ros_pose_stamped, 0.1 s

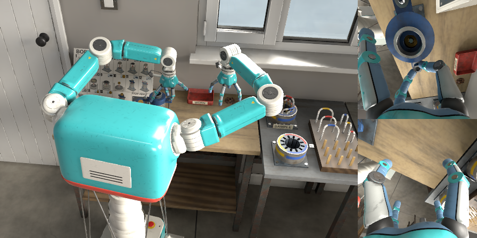R 447 -338 237, 1 1 -100, -13 -99 -1, 123, tips 0 -69 122, 69 0 123, 0 68 123, -67 0 123. L 429 -81 188, 3 0 -100, 73 68 2, 12, tips 0 13 122, 93 0 111, 0 -12 121, -92 0 111. Camera -933 -469 1247, 74 18 -65, 25 -97 2
right_pose: {position: {x: 0.4469, y: -0.3377, z: 0.2366}, orientation: {x: -0.998, y: 0.064, z: -0.006, w: 0.007}}
right_gripper: {position: 0.1231}
right_thumb: {thumb_x: 0.0000, thumb_y: -0.0689, thumb_z: 0.1224}
right_index: {index_x: 0.0694, index_y: 0.0000, index_z: 0.1233}
right_middle: {middle_x: 0.0000, middle_y: 0.0676, middle_z: 0.1235}
right_ring: {ring_x: -0.0674, ring_y: 0.0000, ring_z: 0.1232}
left_pose: {position: {x: 0.4286, y: -0.0813, z: 0.1883}, orientation: {x: 0.398, y: 0.917, z: 0.006, w: 0.013}}
left_gripper: {position: 0.0117}
left_thumb: {thumb_x: 0.0000, thumb_y: 0.0130, thumb_z: 0.1218}
left_index: {index_x: 0.0934, index_y: 0.0000, index_z: 0.1107}
left_middle: {middle_x: 0.0000, middle_y: -0.0121, middle_z: 0.1214}
left_ring: {ring_x: -0.0925, ring_y: 0.0000, ring_z: 0.1114}

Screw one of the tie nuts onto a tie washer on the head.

right_pose: {position: {x: 0.4470, y: -0.3377, z: 0.2365}, orientation: {x: -0.998, y: 0.064, z: -0.006, w: 0.007}}
right_thumb: {thumb_x: 0.0000, thumb_y: -0.0688, thumb_z: 0.1225}
right_index: {index_x: 0.0687, index_y: 0.0000, index_z: 0.1232}
right_middle: {middle_x: 0.0000, middle_y: 0.0677, middle_z: 0.1234}
right_ring: {ring_x: -0.0679, ring_y: 0.0000, ring_z: 0.1231}
left_pose: {position: {x: 0.4285, y: -0.0813, z: 0.1854}, orientation: {x: 0.424, y: 0.906, z: 0.006, w: 0.013}}
left_gripper: {position: 0.0000}
left_thumb: {thumb_x: 0.0000, thumb_y: 0.0018, thumb_z: 0.1158}
left_index: {index_x: 0.0934, index_y: 0.0000, index_z: 0.1108}
left_middle: {middle_x: 0.0000, middle_y: 0.0037, middle_z: 0.1130}
left_ring: {ring_x: -0.0921, ring_y: 0.0000, ring_z: 0.1117}
